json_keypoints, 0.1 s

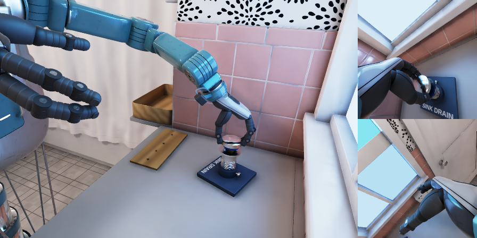R 476 -21 396, 57 75 -33, 67 -66 -34, 96, tips 15 -12 123, 21 106 124, 4 106 125. L 586 373 128, -1 0 -100, -90 -43 1, 49, tips 17 -13 124, 24 -77 125, 6 -78 125. Base. Camera 695 -228 469, -38 82 -43, 90 43 3
{"right": {"points": [407.6, -111.0, 434.9, 437.1, 17.5, 415.5, 514.9, -58.7, 375.6], "thumb": [15.0, -12.0, 123.1], "index": [21.2, 105.6, 124.2], "middle": [4.1, 106.3, 125.3]}, "left": {"points": [586.9, 373.6, 247.9, 554.8, 358.5, 128.1, 617.4, 388.3, 127.7], "thumb": [16.6, -12.9, 124.3], "index": [23.6, -76.9, 125.0], "middle": [5.8, -77.6, 125.0]}, "base": [0.0, 0.0, 0.000]}

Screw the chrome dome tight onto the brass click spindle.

{"right": {"points": [407.8, -110.5, 434.9, 437.4, 18.0, 415.4, 515.2, -58.3, 375.6]}, "left": {"points": [586.7, 375.0, 247.4, 558.6, 373.9, 127.6, 613.2, 376.3, 127.3], "thumb": [15.8, -35.5, 120.3], "index": [22.5, -67.9, 123.8], "middle": [5.9, -68.1, 122.9]}, "base": [-0.1, 0.1, 0.000]}
